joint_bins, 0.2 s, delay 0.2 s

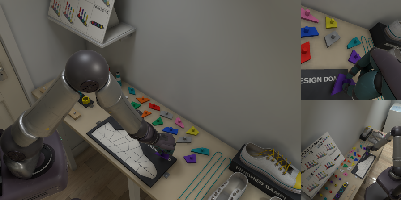R joints 24 42 18 118 29 -19 -35, 528 -52 73, 1 0 -100, 99 -16 0, 1, tips 15 33 124, 16 56 126, 6 44 68, -10 40 61, -21 40 55. Torso joints 726. Camera 208 -582 955, 31 65 -69, 90 -43 1

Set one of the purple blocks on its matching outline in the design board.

131 135 127 134 123 116 133 0 128 128 128 128 128 128 128 128 128 128 129 127 128 129 127 128
